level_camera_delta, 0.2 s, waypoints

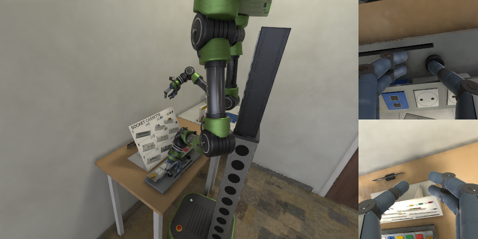R -58 427 1198, -46 86 21, 67 18 72, 28, tips 0 -22 145, 12 23 146, -12 22 147. L 14 725 742, 1 100 1, -75 1 -66, 31, tips 0 24 145, 12 -25 147, -12 -25 146. Base. Camera 1568, 3 46 89, 100 -6 0

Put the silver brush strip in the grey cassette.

R476518499512477495491t500507498i500495499m500494498 L484467494502500498513t500513503i500501500m500500500 B501500500
